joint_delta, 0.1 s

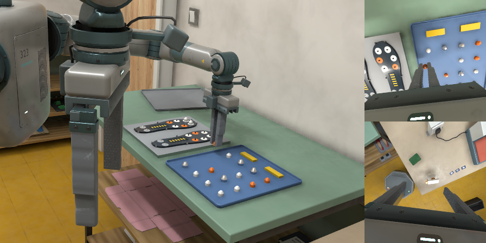R joints 4 125 3 123 -56 78 -152, 393 -455 321, 0 0 -100, 0 -100 0, 128. L joints 75 53 -78 104 -99 91 -95, 588 326 62, 0 0 -100, 57 -82 0, 15. Torso joints 721. Base. Camera 503 -921 595, -2 93 -36, 100 5 7

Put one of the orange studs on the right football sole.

R499500500500500499500500 L492579501527510486450485 B500500500
